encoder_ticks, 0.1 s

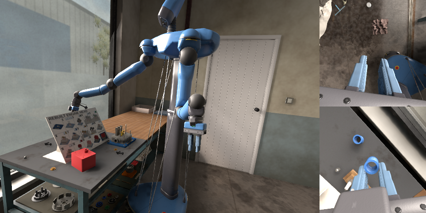R joints 43 46 29 11 -63 -44, 566 -613 130, 26 -1 -97, -5 -100 0, 24. L joints 51 -7 125 -1 -108 144, 286 471 224, 11 14 -98, 26 -96 -11, 24. Torso joints 827. Base. Camera 873 841 527, -67 -72 -17, -74 67 8
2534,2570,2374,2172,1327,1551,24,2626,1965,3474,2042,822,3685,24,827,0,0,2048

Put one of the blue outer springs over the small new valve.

2534,2589,2327,2175,1354,1545,0,2625,1961,3465,2041,834,3686,24,835,0,0,2048
